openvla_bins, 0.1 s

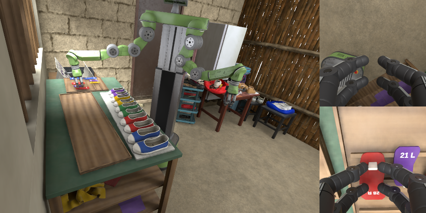R -681 -178 1492, -1 86 51, -49 -45 75, 13, tips 19 -14 147, 18 15 146, -18 15 146, -18 -15 146. L 504 -21 1297, -13 89 44, -10 43 -90, 12, tips 18 15 147, 18 -14 147, -18 -14 147, -18 14 147. Base. Camera 1420, 13 -89 -44

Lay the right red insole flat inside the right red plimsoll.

128 128 128 128 128 128 10 128 129 128 128 128 128 128 127 128 128 129 128 128 128 128 128 128 128 26 128 128 128 128 128 128 128 128 128 128 128 128 128 128 128
